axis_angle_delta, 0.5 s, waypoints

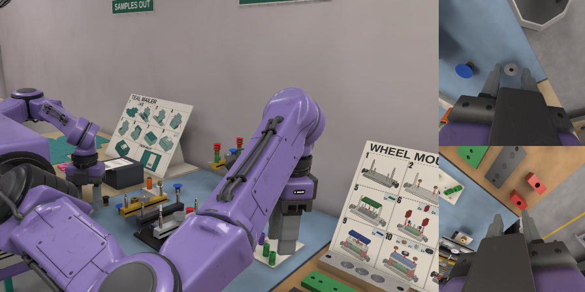R 370 -497 171, 0 0 -100, -58 -82 0, 38. L 308 109 36, 0 0 -100, -74 67 0, 41. Base. Camera -80 -779 477, 69 67 -27, 70 -71 4

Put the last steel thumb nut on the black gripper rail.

right position: 0.0 0.0 0.1
left position: 0.0 0.0 -2.1; rotation: -0.11 0.28 -0.95 0.5
base: 0.0 0.0 0.0
